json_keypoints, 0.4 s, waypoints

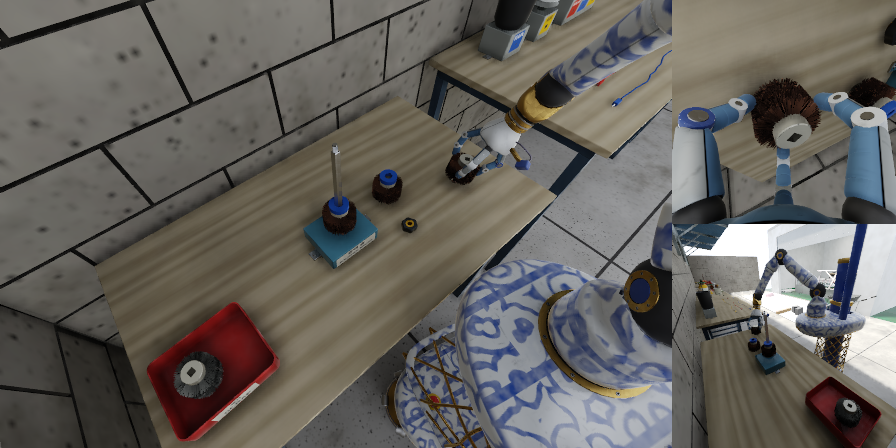R 506 -142 62, 23 39 -89, 47 76 45, 74, tips 0 -44 146, 40 22 146, -40 22 146. Base. Camera 114 390 669, 52 -20 -83, -42 -90 -5
{"arm": {"points": [479.2, -188.0, 169.3, 484.6, -177.5, 41.0, 528.3, -105.9, 83.0], "thumb": [0.0, -43.9, 146.3], "index": [39.8, 22.3, 146.2], "middle": [-39.6, 21.5, 146.3]}, "base": [0.0, 0.0, 0.000]}

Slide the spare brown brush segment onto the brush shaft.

{"arm": {"points": [487.4, -102.7, 285.1, 492.3, -84.6, 160.2, 513.4, -17.5, 195.6], "thumb": [0.0, -32.5, 144.4], "index": [22.6, 13.4, 142.7], "middle": [-21.6, 14.5, 143.3]}, "base": [0.0, 0.1, 0.000]}
